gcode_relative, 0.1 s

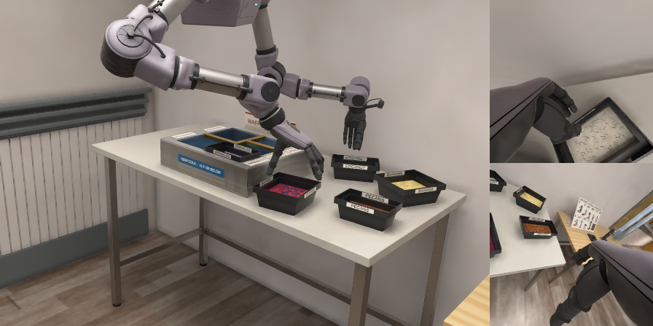R 270 -281 1014, 0 0 -100, 97 25 0, 96, tips 15 -12 123, 26 105 124, 5 106 125, -16 106 122, -40 102 103. L 419 399 908, 0 -35 -94, 0 -94 35, 21, tips 15 -29 124, 22 -65 125, 5 -64 125, -12 -65 121, -32 -66 109. Base. Camera 414 -1470 1427, -21 93 -31, 97 23 4

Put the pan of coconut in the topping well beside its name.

T2 G91 G1 X0.0 Y0.0 Z-2.5 A0.0 B0.0 C0.0 S20.5
